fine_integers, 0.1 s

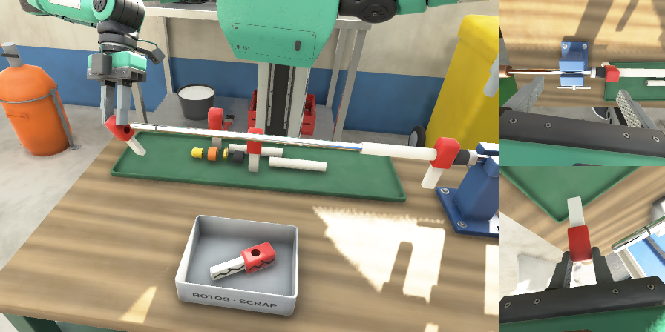R 578 -207 130, 55 11 -83, 15 96 23, 29. L 507 473 264, 0 0 -100, 0 -100 0, 110. Camera 1035 193 454, -76 -21 -62, -29 96 3
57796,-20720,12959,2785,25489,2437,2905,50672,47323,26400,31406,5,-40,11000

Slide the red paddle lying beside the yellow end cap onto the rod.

58332,-20713,13904,1208,24499,1917,0,50690,47311,26397,31411,5,-24,11000
